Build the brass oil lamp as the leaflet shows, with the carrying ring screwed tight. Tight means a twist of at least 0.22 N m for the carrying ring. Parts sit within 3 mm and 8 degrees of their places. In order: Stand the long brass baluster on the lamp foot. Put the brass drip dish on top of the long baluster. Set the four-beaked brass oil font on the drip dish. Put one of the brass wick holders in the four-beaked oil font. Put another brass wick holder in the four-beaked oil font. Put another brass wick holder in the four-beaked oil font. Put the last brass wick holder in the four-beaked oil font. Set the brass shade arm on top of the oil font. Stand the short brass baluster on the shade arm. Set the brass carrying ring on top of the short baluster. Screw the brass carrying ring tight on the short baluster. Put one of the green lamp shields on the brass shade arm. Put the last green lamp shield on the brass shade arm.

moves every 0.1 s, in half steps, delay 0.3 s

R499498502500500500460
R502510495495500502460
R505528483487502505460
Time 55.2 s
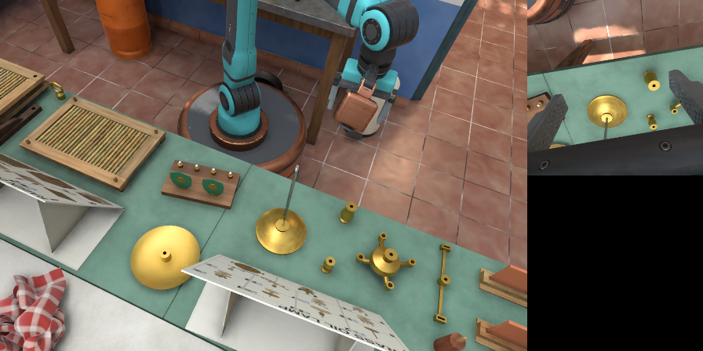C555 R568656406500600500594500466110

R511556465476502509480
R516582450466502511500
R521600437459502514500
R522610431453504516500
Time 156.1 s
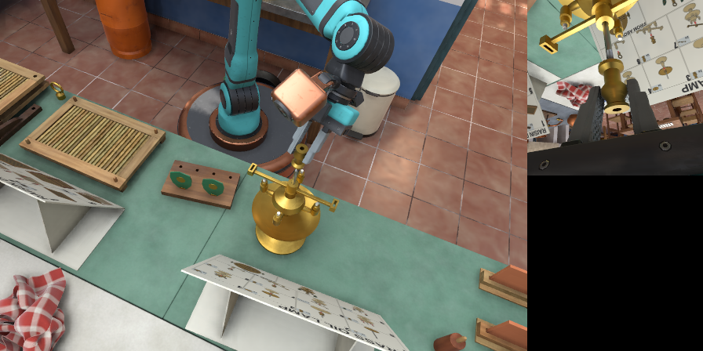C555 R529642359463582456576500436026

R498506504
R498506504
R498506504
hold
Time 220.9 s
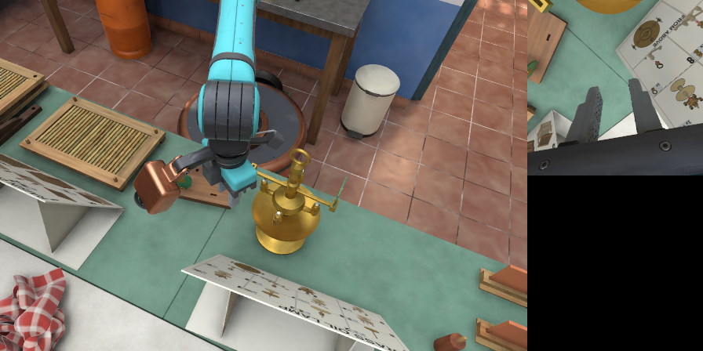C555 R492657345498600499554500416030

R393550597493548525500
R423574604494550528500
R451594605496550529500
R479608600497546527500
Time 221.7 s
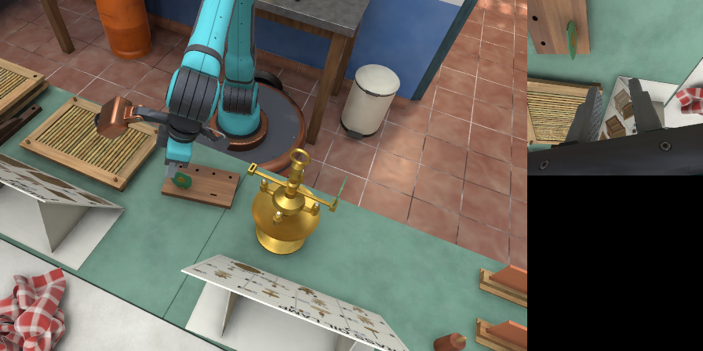C555 R461676374469595499503500400030

R518556543502518510500
R511530525
hold
R500502504
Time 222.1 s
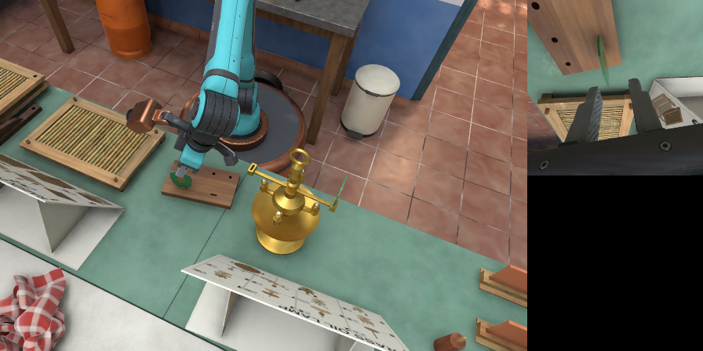C555 R464693386459591507483500401030

hold
R499498502
hold
hold
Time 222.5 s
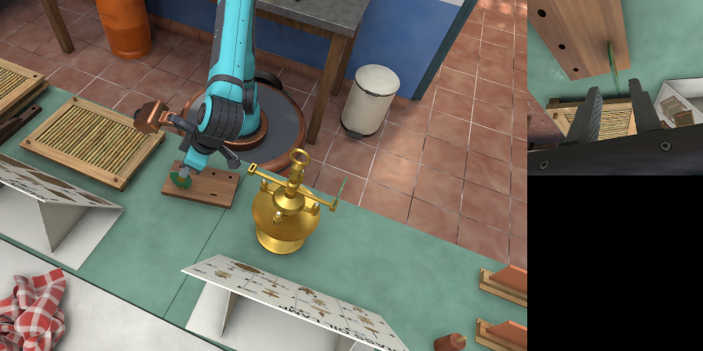C555 R465696388458591508481500402030

hold
R502498501
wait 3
R492520503500502500500
R484540506
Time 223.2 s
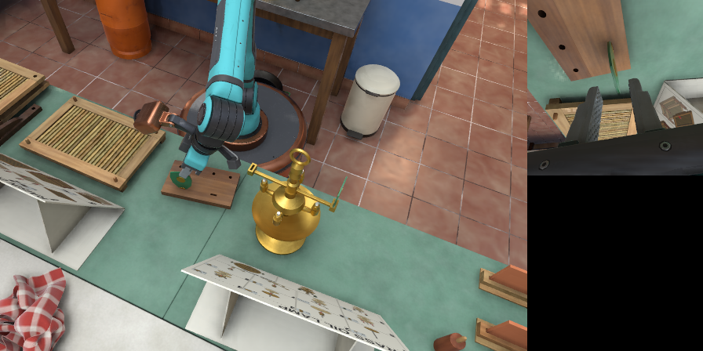C555 R465696388458591508481500402030

R477558507
R474558508
R480546506
R486532507
R492516503
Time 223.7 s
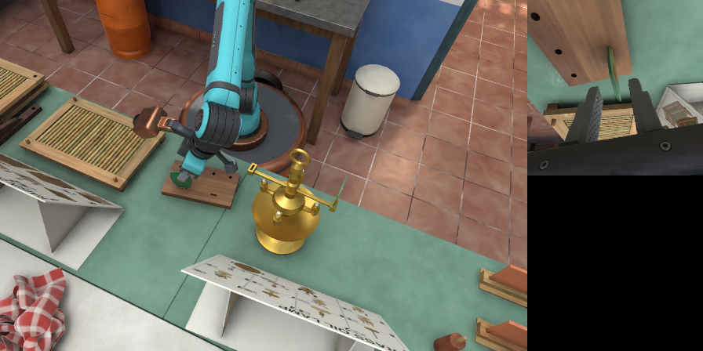C555 R463702388459591509480500402030

hold
hold
hold
R501498503500500500470
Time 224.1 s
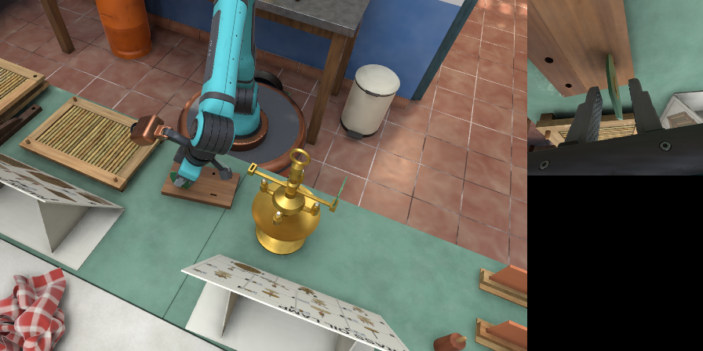C555 R460709389458591509480500402030

hold
hold
hold
hold
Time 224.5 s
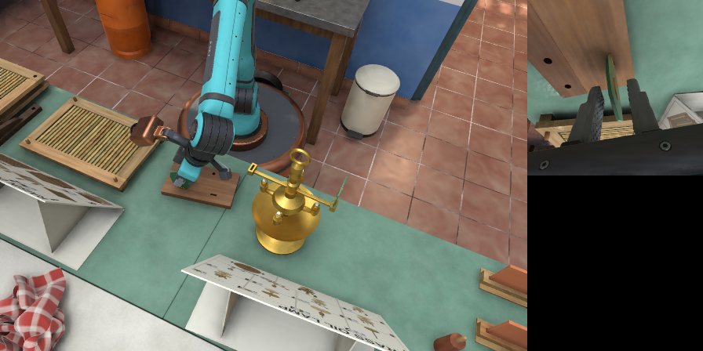C555 R460709389458591509480500402016

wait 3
R499480502
R501460503
R506438505500496500500
R516426509500488500500
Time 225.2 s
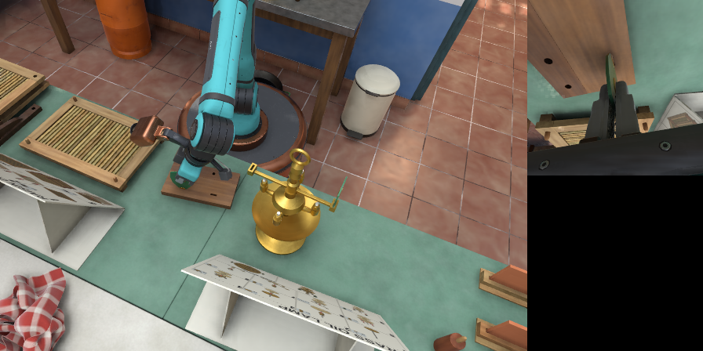C555 R460709389458591509480500402004

R538418519500472500500
R561412525500456500500
R581404519498440499500
R591400503498430499500
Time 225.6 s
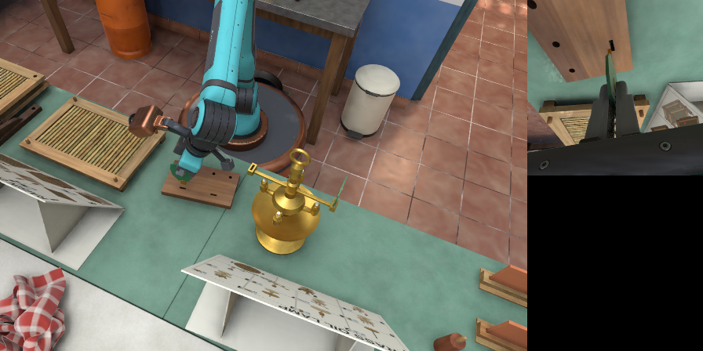C555 R462699390458591507484500401004

R594398480498426499500
R591398462500426500500
R588398449500428500500
R585398442499428497500
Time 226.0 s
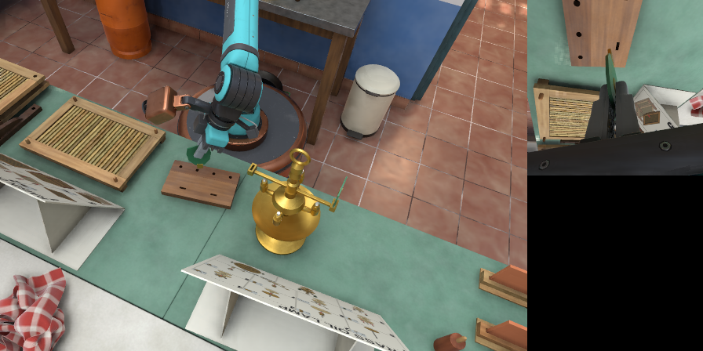C555 R475683392458590492519500402004

R585398437499428497500
R584400434499428497500
R580412437498432499500
R572428442498440499500
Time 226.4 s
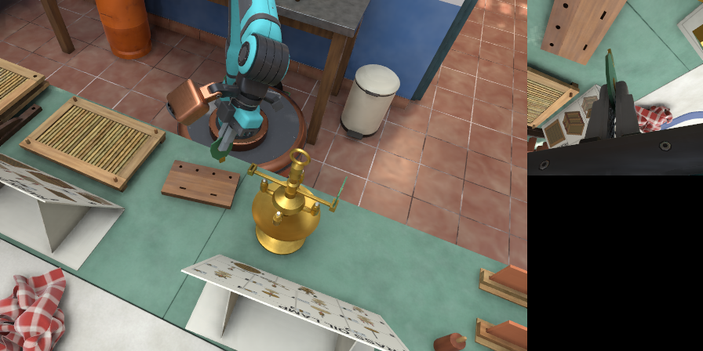C555 R490666383465591476559501419004

R554458458498456499500
R536484472499470497500
R517500486499484497500
R507502494
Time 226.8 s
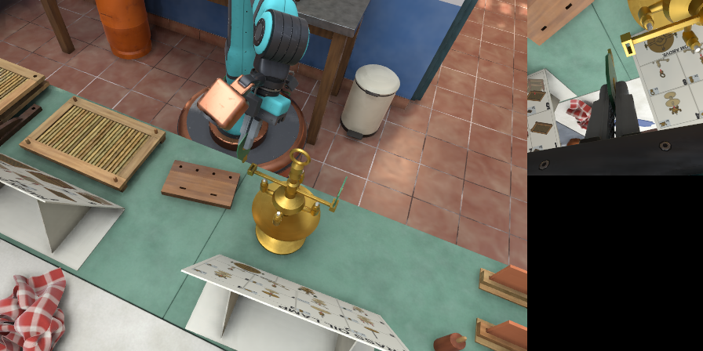C555 R504652373477591465585501448004

hold
hold
hold
R498502504
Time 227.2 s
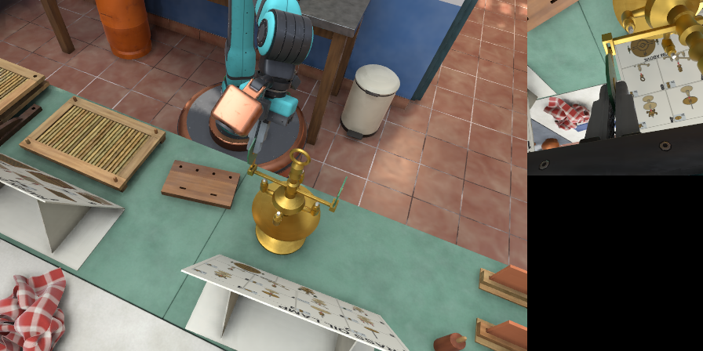C555 R507651370482591462590500456004

R500506504
R500510504
R498510504
R499510502
R499510502
R499510502
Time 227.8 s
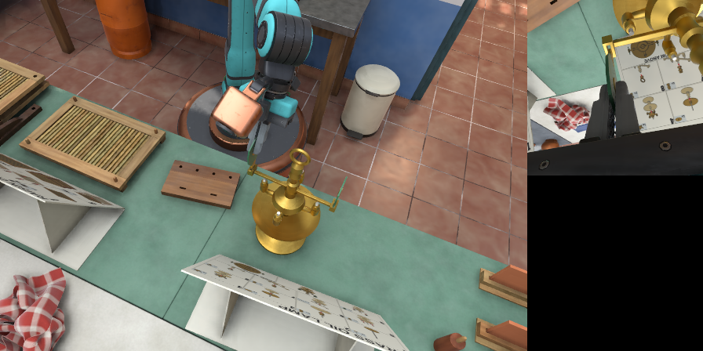C555 R508652370482591462590500456004

R499512502
R499512502
R499510502
R500506504
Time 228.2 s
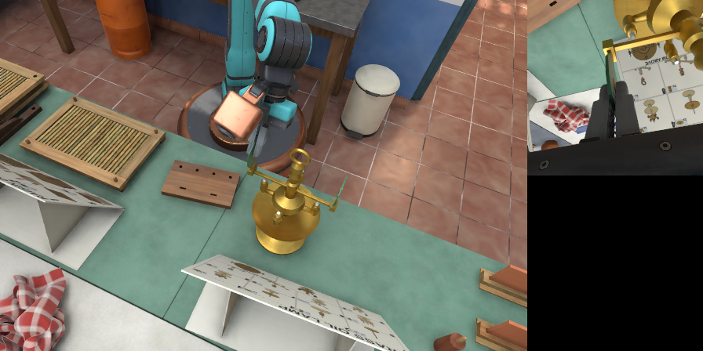C555 R507655370482591462590500456004

hold
hold
R499498502
hold
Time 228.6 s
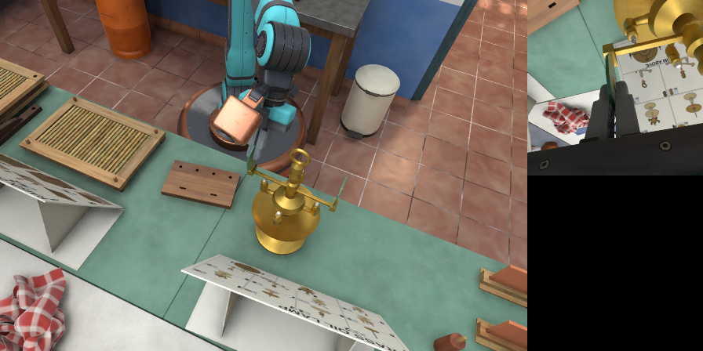C555 R507657370482591462590500456004

hold
R499498502500502500514
R499498502500502500505
hold
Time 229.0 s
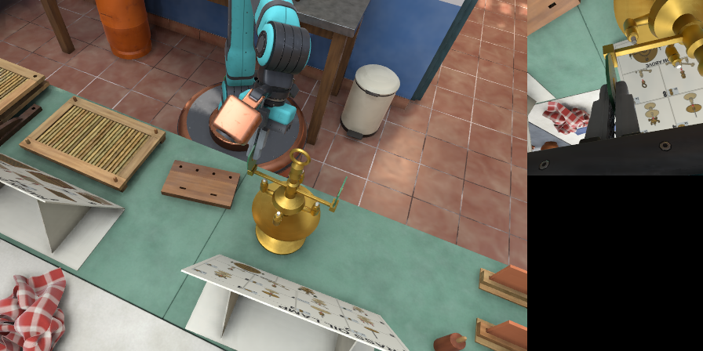C555 R507657370482591462590500456004

hold
hold
hold
hold
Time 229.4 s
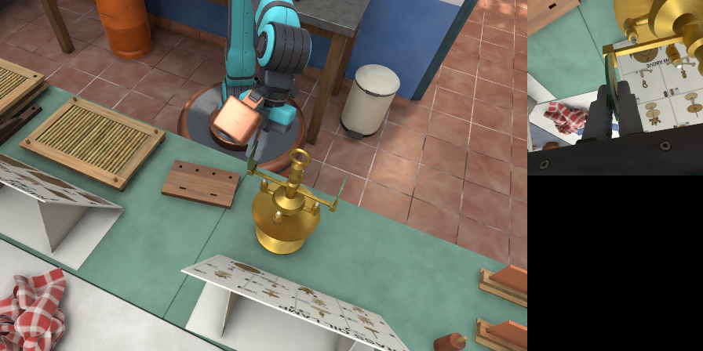C555 R507657370481591462590500456008

R498498504500500500513
hold
hold
hold
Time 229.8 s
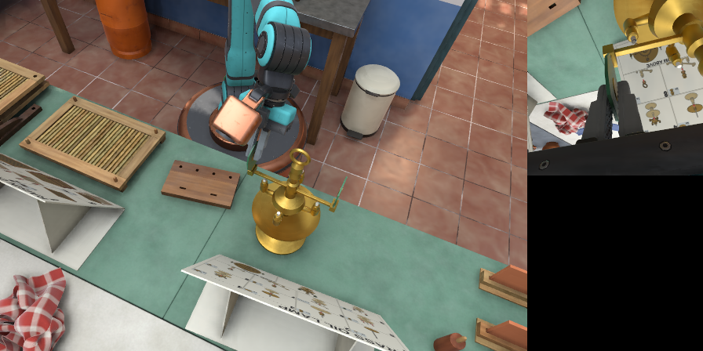C555 R507657370481591462590500455008

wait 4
R504476511498500499540
R510454522
R515430535
R520420544
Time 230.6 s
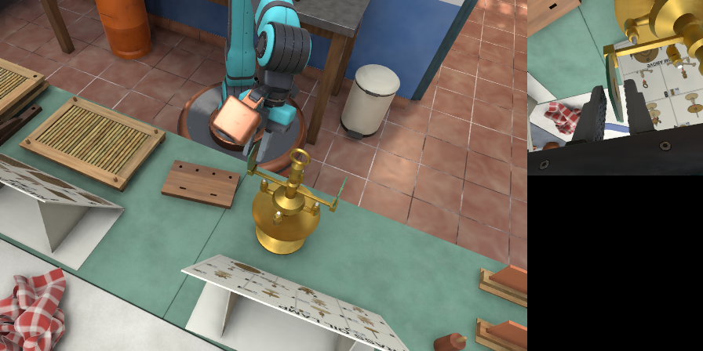C555 R507657370481591463590500455021

R525418557
R529422568
R526440564
R519458550
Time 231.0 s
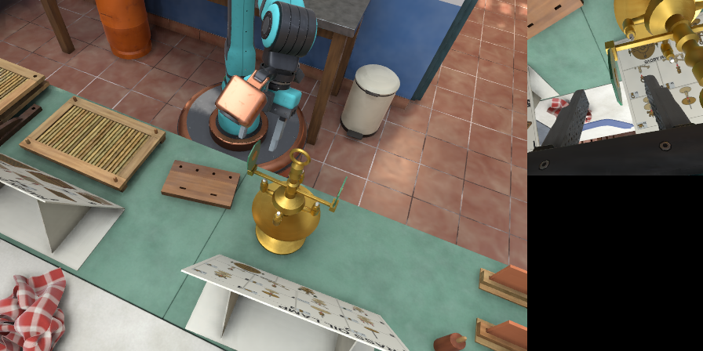C555 R510648375481591462589500455061

R511478529
hold
hold
hold
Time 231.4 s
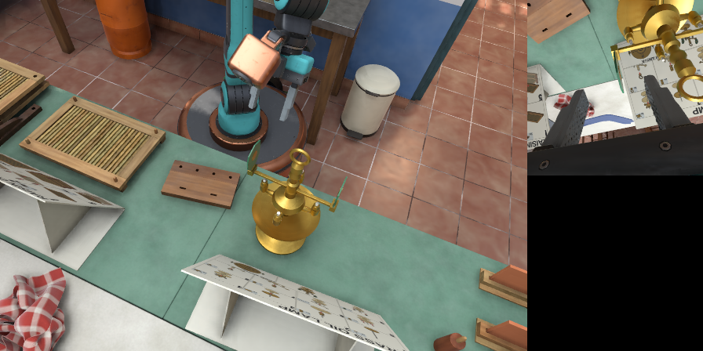C555 R514637385481590461590500455061

hold
hold
hold
hold
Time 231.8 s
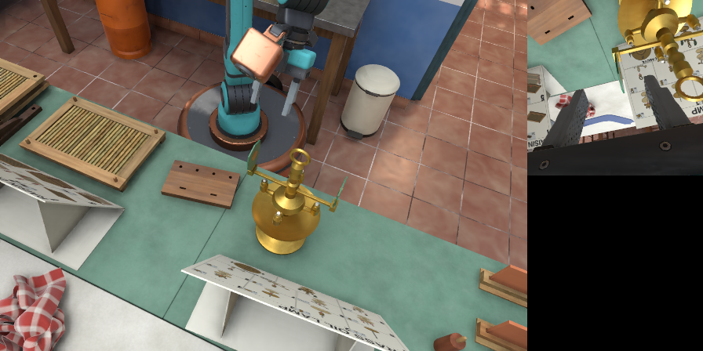C555 R515636386481591462590500455061

hold
hold
hold
hold
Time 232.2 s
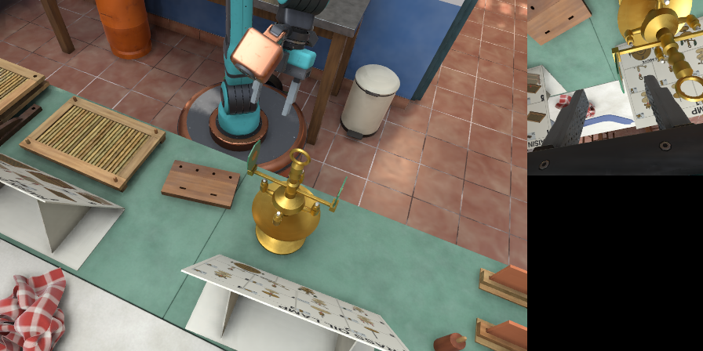C555 R515636386481591462590500455061

hold
